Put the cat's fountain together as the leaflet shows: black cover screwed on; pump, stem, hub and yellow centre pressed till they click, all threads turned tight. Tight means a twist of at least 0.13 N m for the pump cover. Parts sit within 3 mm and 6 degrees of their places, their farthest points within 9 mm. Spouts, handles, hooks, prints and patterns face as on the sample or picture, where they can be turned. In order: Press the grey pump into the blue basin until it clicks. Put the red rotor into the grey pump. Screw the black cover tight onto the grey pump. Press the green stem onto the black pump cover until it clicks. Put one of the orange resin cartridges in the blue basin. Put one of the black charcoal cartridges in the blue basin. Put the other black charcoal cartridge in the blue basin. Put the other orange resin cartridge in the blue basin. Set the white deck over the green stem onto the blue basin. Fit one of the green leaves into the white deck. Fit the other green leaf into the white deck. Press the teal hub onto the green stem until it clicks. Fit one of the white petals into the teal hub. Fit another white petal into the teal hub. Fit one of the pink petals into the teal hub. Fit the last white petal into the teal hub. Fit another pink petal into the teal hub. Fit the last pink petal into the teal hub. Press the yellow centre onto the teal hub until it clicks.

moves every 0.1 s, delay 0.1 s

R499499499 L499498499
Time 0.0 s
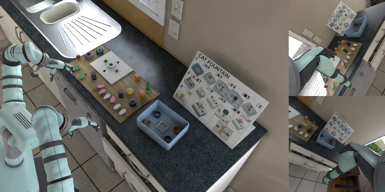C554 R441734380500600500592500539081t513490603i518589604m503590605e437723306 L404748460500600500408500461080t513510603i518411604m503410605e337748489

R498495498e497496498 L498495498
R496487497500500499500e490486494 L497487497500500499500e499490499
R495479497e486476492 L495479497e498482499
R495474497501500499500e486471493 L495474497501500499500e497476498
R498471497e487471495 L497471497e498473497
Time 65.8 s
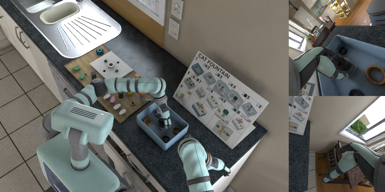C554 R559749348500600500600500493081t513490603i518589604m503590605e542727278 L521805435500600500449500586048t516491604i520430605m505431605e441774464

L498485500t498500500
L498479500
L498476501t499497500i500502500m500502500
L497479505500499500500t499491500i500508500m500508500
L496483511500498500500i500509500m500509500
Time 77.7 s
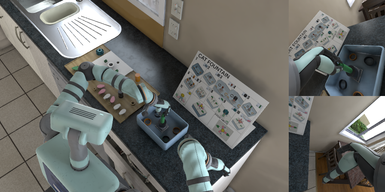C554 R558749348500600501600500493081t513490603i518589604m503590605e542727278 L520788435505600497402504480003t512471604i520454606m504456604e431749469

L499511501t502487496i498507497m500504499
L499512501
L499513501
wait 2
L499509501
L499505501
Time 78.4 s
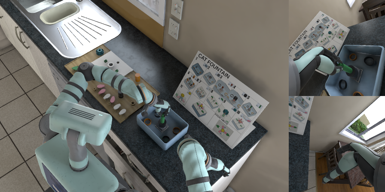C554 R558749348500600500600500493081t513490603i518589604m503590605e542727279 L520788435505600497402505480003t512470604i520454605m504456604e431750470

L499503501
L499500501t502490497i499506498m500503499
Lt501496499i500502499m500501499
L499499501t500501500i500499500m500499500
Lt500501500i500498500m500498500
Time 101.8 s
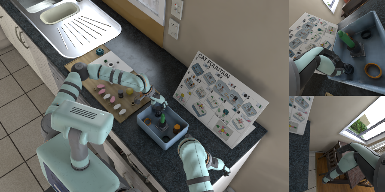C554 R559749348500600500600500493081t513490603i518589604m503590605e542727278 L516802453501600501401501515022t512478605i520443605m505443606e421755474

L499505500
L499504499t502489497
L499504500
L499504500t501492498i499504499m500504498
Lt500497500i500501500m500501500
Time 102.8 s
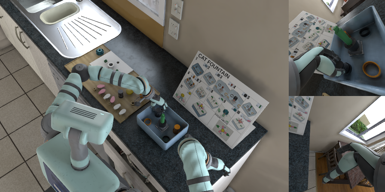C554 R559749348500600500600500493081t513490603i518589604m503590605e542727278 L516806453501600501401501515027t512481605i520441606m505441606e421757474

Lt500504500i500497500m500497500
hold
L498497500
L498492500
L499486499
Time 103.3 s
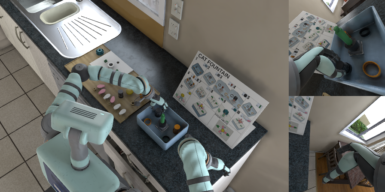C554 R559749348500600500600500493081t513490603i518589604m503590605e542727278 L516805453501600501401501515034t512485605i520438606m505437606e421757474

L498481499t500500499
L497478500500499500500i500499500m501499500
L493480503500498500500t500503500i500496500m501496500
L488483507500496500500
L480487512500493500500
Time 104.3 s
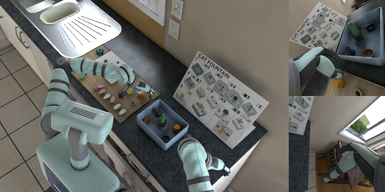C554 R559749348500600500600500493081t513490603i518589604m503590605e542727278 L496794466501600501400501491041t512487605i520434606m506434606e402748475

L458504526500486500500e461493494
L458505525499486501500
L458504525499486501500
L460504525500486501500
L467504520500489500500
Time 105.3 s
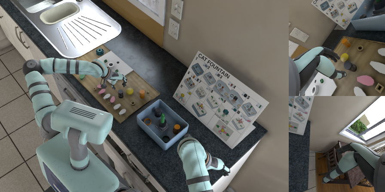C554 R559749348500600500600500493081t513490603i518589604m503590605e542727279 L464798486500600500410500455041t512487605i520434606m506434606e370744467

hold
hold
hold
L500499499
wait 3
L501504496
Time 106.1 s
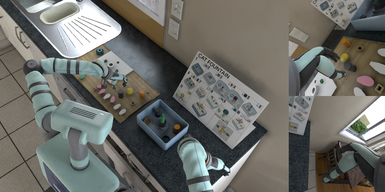C554 R559749348500600500600500493081t513490603i518589604m503590605e542727279 L464798486500600500410500456041t512487605i520434606m506434606e370744467

L503509493
L502511493
L501510495
L500510497
L500509498
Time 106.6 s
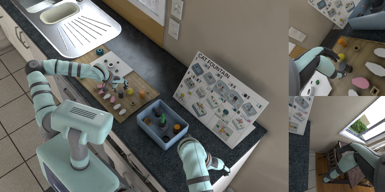C554 R559749348500600500600500493081t513490603i518589604m503590605e542727279 L465803483500600500410500456041t512487605i520434606m506434606e372745468

L499504499
hold
hold
Lt500496500i500503500m500504500
Lt500494500i500505500m500506500
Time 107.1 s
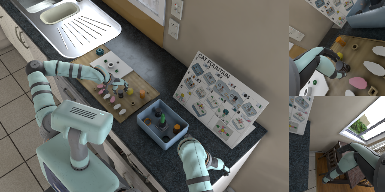C554 R559749348500600500600500493081t513490603i518589604m503590605e542727279 L465806483500600500410500456040t512487605i520434606m506434606e372746469

Lt500494500i500506500m500506500
Lt500494500i500506500m500506500
Lt500495500i500506500m500506500
Lt500494500i500506500m500506500
L500499499t500499499i500506499m500501499
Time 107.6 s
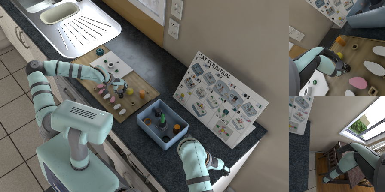C554 R559749348500600500600500493081t513490603i518589604m503590605e542727279 L465806483500600500410500456025t512480605i520442606m506442606e372746469

Lt501495498i499502499m499503498
Lt501490497i499502499m499504498
Lt502486497i499504499m500506498
Lt501487497
hold
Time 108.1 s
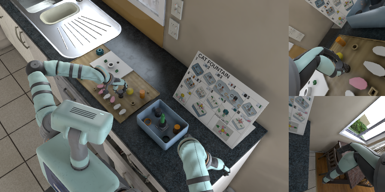C554 R559749348500600500600500493081t513490603i518589604m503590605e542727279 L466806483500600500410500456022t513478604i520443605m505443605e372747469

Lt500489497i499506498
hold
hold
L500491499
L501483497500499500500
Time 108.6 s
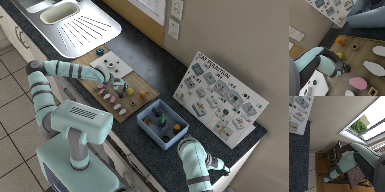C554 R559749348500600500600500493081t513490603i518589604m503590605e542727279 L466806483500600500410500456022t512479604i520444605m506443605e372747469

L505479492500497500500
L511477486500495500500
L519475477500493499500
L526476469500490499500e531490508
L530479464500488500500e542491510
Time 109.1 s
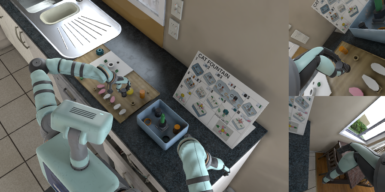C554 R558749348500600500600500493081t513490603i518589604m503590605e542727279 L472794475500600500415500447022t512479604i520444605m506443605e377744470

L532481462500488500500e549490508
L533483461500488499500
L532484461500487499500
L532484461500487500500
L532484461500487500500
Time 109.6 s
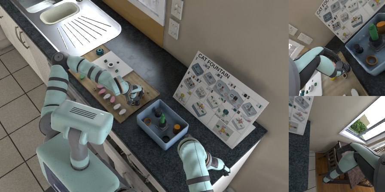C554 R559749348500600500600500493081t513490603i518589604m503590605e542727279 L491785455501600500430501429022t512479604i520444605m506443605e404736473

L532485461499487499500
L533487461499487499500
L533491461500487499500
L532496461500488499500
L529502464500489499500
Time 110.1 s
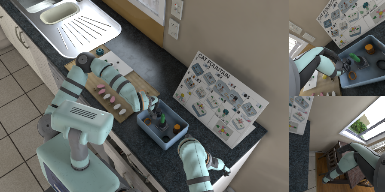C554 R559749348500600500600500493081t513490603i518589604m503590605e542727279 L510779433501600500450500413022t512479604i520444605m506443605e435723459

L526508468500490499500
L521515474500491499500
L516520480500493499500
L511526485500495499500
L508531489500497499500e520522490
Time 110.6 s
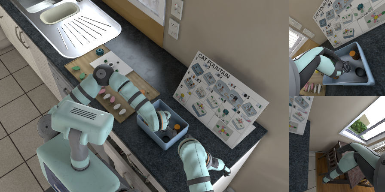C554 R559749348500600500600500493081t513490603i518589604m503590605e542727279 L523788418501600501466501406022t512479604i520444605m506443605e455722440

L504531493500498499500e515523496
L501527497
L499515499
hold
hold
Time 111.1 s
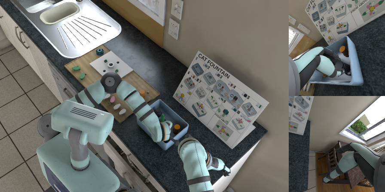C554 R559749348500600500600500493081t513490603i518589604m503590605e542727279 L525801416501600501468501405022t512479604i520444605m506443605e462731437

hold
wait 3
L498498501
hold
L498499500
hold
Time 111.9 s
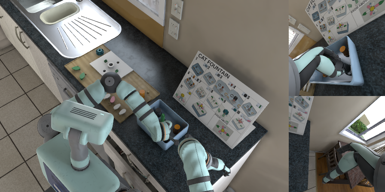C554 R559749348500600500600500493081t513490603i518589604m503590605e542727279 L525801416502600501468501405022t512479604i520444605m506443605e462731437

hold
L499500499500500501500
L499503499
L498505499500500501500
L498505500
L499504500
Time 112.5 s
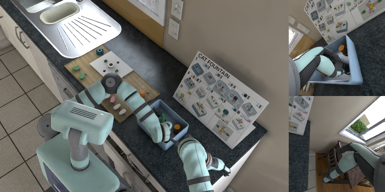C554 R559749348500600500600500493081t513490603i518589604m503590605e542727279 L525803416500600501468501405022t512479604i520444605m506443605e463732437

L499504500
L498504500
L498503500t501491498i500504499m499505498
Lt500497500i500501500m500502500
Lt500501500i500499500m500499500
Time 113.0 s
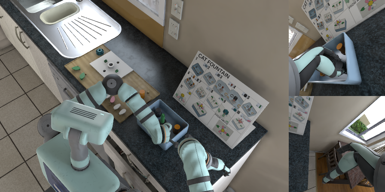C554 R559749348500600500600500493081t513490603i518589604m503590605e542727279 L525806416500600501468501405022t512479604i520444605m506443605e464734437

Lt500501500i500499500m500498500
Lt500502500i500498500m500498500
Lt500502500i500497500m500498500
Lt500503500i500496500m500497500
Lm500496500
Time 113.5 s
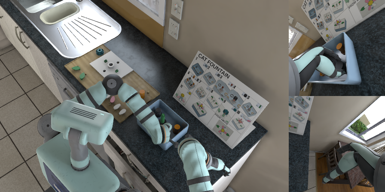C554 R559749348500600500600500493081t513490603i518589604m503590605e542727279 L525806416500600501468501405028t512481605i520441605m506441606e464734437

hold
L499497500t501501500m500499500
L499491500
L498483500
L498472501
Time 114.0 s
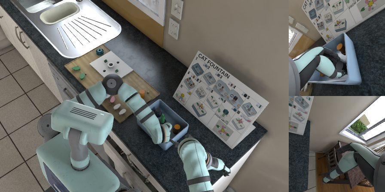C554 R559749348500600500600500493081t513490603i518589604m503590605e542727279 L525805416500600501468501405033t513484604i520438605m506437606e463733437

L497463503500501500500t500503500i500497500m500498500
L495460507500502500500t500504500i500496500m500496500
L493461512500504500500e483485512
L490467518500506500500e480491519
L488474524500508500500
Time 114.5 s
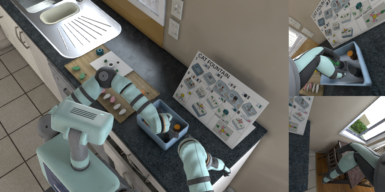C554 R559749348500600501600500493081t513490603i518589604m503590605e542727279 L524786419500600501465501406039t513487604i520435605m506434606e457723440

L485481531500510500500
L482488537500512500500
L479496543500514500500
L478503548500515500500
L477508549500515500500
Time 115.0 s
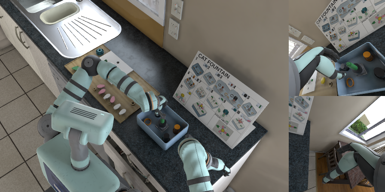C554 R559749348500600501600500493081t513490603i518589604m503590605e542727279 L515778437500600500446500416041t513487604i520434605m506433606e439725457

L477512549500515500500
L477513548500515500500
L478514547501516500500
L478515547501516500500
L478515546500515501500
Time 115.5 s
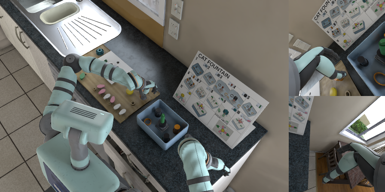C554 R559749348500600501600500493081t513490603i518589604m503590605e542727278 L503785464501600500424501435041t513487604i520434605m506433606e414741473

L480517541500513501500
L484519533500511500500
L489519522500507500500
L494516511501504500500
L498509504
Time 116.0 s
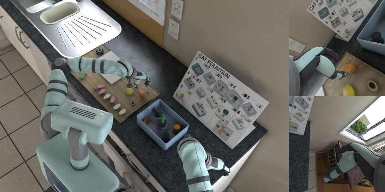C554 R559749349500600500600500493081t513490603i518589604m503590605e542727278 L494795485500600499411500454041t513487604i520434605m506433606e399751476

hold
L499499498500500500500
hold
hold
hold
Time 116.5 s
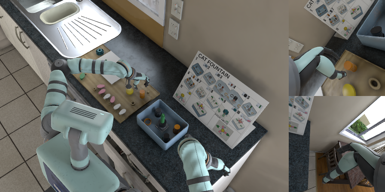C554 R559749348500600500600500493081t513490603i518589604m503590605e542727278 L494798486500600500411500455041t513487604i520434605m506433606e398752476

hold
L500498499
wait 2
L499499499
hold
L500502497
L502507494
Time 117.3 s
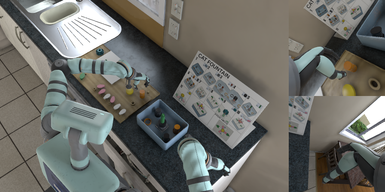C554 R559749348500600500600500493081t513490603i518589604m503590605e542727279 L494798485500600500411500455041t513487604i520434605m506433606e398752476

L502510493
L501510495
L501509497
L500509498
L499507499
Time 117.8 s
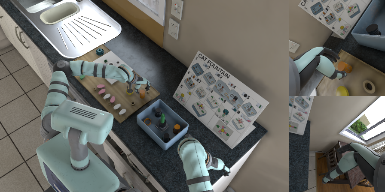C554 R559749348500600500600500493081t513490603i518589604m503590605e542727279 L495804483500600500411500455041t513487604i520434605m506433606e400755476

hold
hold
Lt500496500i500503500m500503500
Lt500494500i500505500m500506500
hold
Lt500495500i500505500m500506500
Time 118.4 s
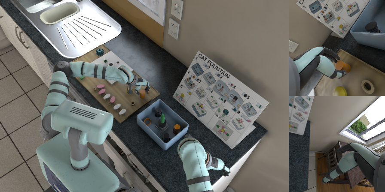C554 R559749348500600500600500493081t513490603i518589604m503590605e542727278 L495806483500600500411500455033t513483604i520438605m506437606e400756476

Lt500496500i500505500m500506500
Lt500496500i500505500m500506500
Lt500496500i500505500m500506500
Lt500501500i500503500m500501499
Lt500495499i499501500m500503499
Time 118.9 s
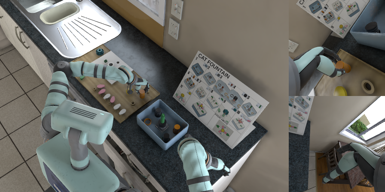C554 R559749348500600500600500493081t513490603i518589604m503590605e542727279 L495806483500600500411500455024t513481605i521444605m506444606e400756476

Lt501490498i499502499m500504498
Lt501487497i499503499m499506498
Li499504499
Lt501488497i499506499m500507498
hold
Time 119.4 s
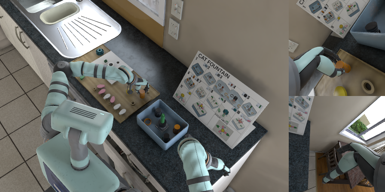C554 R559749348500600500600500493081t513490603i518589604m503590605e542727279 L495806483500600500411500455022t513479604i520443605m505444606e400756476

Lt500489497
hold
hold
L499491498
L499482496500501500500
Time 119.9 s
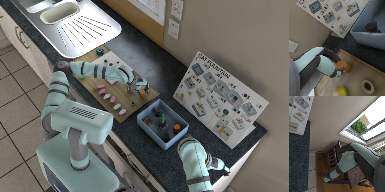C554 R559749348500600500600500493081t513490603i518589604m503590605e542727279 L495806483500600500411500455022t513479604i520444606m506444606e400756476

L501475489500502500500
L503471479500504500500
L504470467500506500500
L506470458500507499500
L507472453500508499500
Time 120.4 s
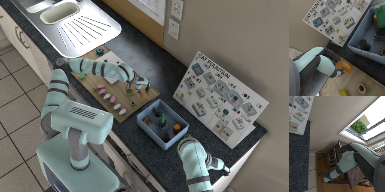C554 R559749348500600500600500493081t513490603i518589604m503590605e542727279 L497791472500600500408500462022t513479604i520444606m506444606e401749475

L507477452500509500500
L506485457500508500500
L505494464499506500500
L504503471499505500500
L503511477500505500500
